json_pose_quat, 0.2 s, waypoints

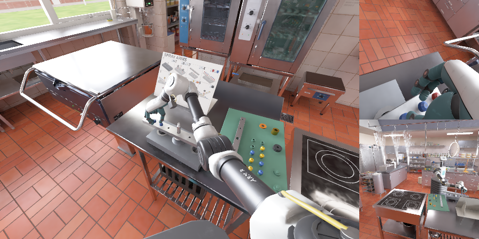R 596 -71 119, 1 -1 -100, 27 96 0, 24, tips 15 28 124, 24 66 125, 6 67 125, -10 40 66, -21 39 60. Base. Head -17 44. Camera 68 -27 623, 69 -21 -69, -29 -96 0
{"arm": {"position": [0.596, -0.071, 0.119], "rotation": [0.005, 0.134, 0.991, -0.002], "gripper": 0.024, "thumb": [0.015, 0.028, 0.124], "index": [0.024, 0.066, 0.125], "middle": [0.006, 0.067, 0.125], "ring": [-0.010, 0.040, 0.066], "little": [-0.021, 0.039, 0.060]}, "base": [0.000, 0.000, 0.000], "head": [-0.299, 0.759]}

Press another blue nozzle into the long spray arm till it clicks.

{"arm": {"position": [0.597, -0.070, 0.121], "rotation": [0.002, 0.134, 0.991, 0.001], "thumb": [0.015, 0.027, 0.124], "ring": [-0.010, 0.041, 0.066]}, "head": [-0.286, 0.750]}
